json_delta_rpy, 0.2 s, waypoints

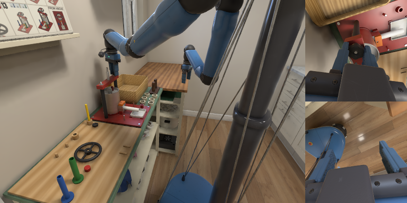R 323 -467 141, 0 0 -100, 0 -100 0, 94. L 662 -47 248, 0 0 -100, -99 16 0, 31. Base. Camera -63 658 557, 46 -75 -47, -85 -53 1

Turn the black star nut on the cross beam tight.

{"right": {"position": {"x": -0.6, "y": 0.1, "z": 0.3}}, "left": {"position": {"x": -1.2, "y": 0.0, "z": 0.6}, "rotation": {"roll": 0.0, "pitch": 0.0, "yaw": -12.0}, "grip": 0.00}}
